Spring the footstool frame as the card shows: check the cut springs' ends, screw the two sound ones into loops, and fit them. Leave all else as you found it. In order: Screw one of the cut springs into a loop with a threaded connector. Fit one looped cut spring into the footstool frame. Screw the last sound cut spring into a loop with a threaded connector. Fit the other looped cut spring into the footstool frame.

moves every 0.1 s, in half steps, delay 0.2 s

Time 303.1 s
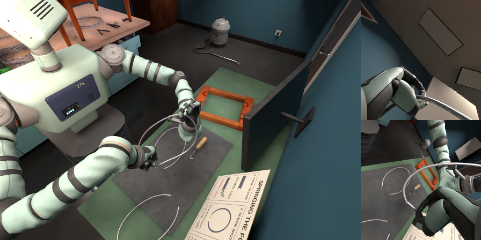C549 R476633318514598484551507586000t515532591i516543592m505538552e398610274 L500579332456440434447577465000t514466590i517460591m505462553e496619422

R502508499505502487500 L460482470509498480500
R502508499505500489500 L458486469509500480500
R502510500505500489500 L456490469509500482500
R502510500505502489500 L456492469509500482500
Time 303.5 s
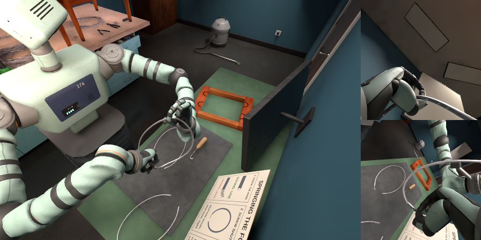C549 R477636318523597488552498585000t515532591i516543592m505538552e395617274 L492576325448451430460586470000t514466590i517460591m505462553e497613418

R500512500502502490500 L456498471511500480500
R498512500502502490500 L455502473511498480500e500470482
R496512501504502491500 L455506475509500482500
R491514502504502493500 L457512475509500482500
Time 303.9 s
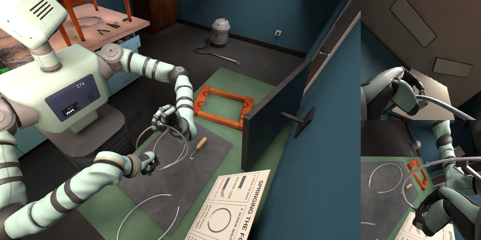C549 R478639318531595491553491585000t515532591i516543592m505538552e392622274 L482576317442465427473593476000t514466590i517460591m505462553e497608414

R489516502502500492500 L462516476509500482500
R494508501501500494500 L476508488507500487500
R498500501 L490500498
hold
